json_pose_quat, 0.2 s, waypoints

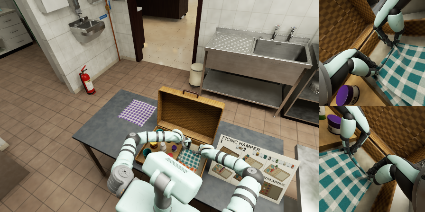R 561 -17 831, -12 15 -98, 98 20 -8, 0, tips 8 37 102, 18 41 105, 4 52 103. L 568 72 832, -15 -14 -98, -92 38 8, 0, tips 13 -32 106, 19 -43 106, 3 -44 105. Base. Camera -109 -104 1944, 62 36 -70, 47 -88 -5
{"right": {"position": [0.561, -0.017, 0.831], "rotation": [0.094, -0.632, -0.769, -0.023], "gripper": 0.000, "thumb": [0.008, 0.037, 0.102], "index": [0.018, 0.041, 0.105], "middle": [0.004, 0.052, 0.103]}, "left": {"position": [0.568, 0.072, 0.832], "rotation": [0.099, 0.555, -0.826, 0.015], "gripper": 0.000, "thumb": [0.013, -0.032, 0.106], "index": [0.019, -0.043, 0.106], "middle": [0.003, -0.044, 0.105]}, "base": [0.000, 0.000, 0.000]}

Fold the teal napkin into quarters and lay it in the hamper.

{"right": {"position": [0.564, -0.018, 0.828], "rotation": [0.093, -0.634, -0.768, -0.023], "thumb": [0.015, 0.051, 0.095], "index": [0.016, 0.026, 0.097]}, "left": {"position": [0.573, 0.074, 0.829], "rotation": [0.099, 0.551, -0.828, 0.015], "thumb": [0.015, -0.057, 0.095], "index": [0.016, -0.027, 0.098], "middle": [0.004, -0.038, 0.102]}}
